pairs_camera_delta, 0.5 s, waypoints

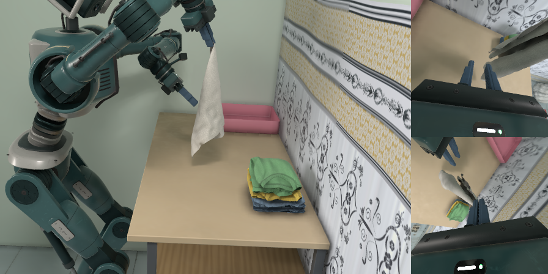R 15 -290 1338, 36 70 62, 49 -70 51, 2. L -40 -119 1486, 71 70 13, 2 17 -99, 26. Base. Camera 646, 6 -93 -37

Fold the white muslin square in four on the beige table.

R: position x=+0 y=+0 z=+0 rotation rx=+0.0 ry=+0.0 rz=+0.0 grip=-2 | base forward=+0 left=+0 turn_left=+0.0
